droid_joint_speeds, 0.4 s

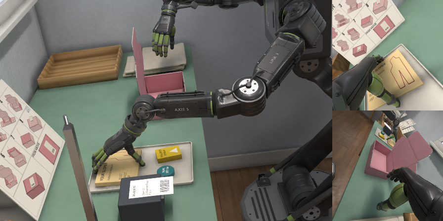R joints 55 60 -45 103 96 -70 -38, 476 -236 915, 11 3 -99, 34 94 7, 83, tips 15 -2 125, 21 96 126, 4 95 125, -13 96 122, -27 96 106. L joints 58 44 -51 59 58 -54 6, 648 391 791, 0 2 -100, -100 5 0, 96, tips 16 17 119, 21 -119 115, 4 -119 115, -13 -120 114, -29 -116 94. Torso joints 353. Base. Camera 416 1632 1598, 5 -89 -46, -99 1 -14

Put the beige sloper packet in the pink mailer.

[-0.01, 0.00, 0.00, 0.01, 0.00, 0.00, 0.00, 0.14, 0.000, 0.000, 0.000, 0.000, 0.000, 0.000, 0.000, 0.000, 0.000, 0.000, 0.000, 0.000, 0.000, 0.000, 0.000, 0.07, 0.04, -0.05, 0.05, 0.03, -0.05, 0.03, 0.00, -0.006, -0.003, -0.002, 0.001, 0.007, 0.002, 0.000, 0.005, 0.003, 0.002, 0.006, 0.002, 0.000, 0.005, 0.003, 0.002, 0.000, 0.000, 0.000]
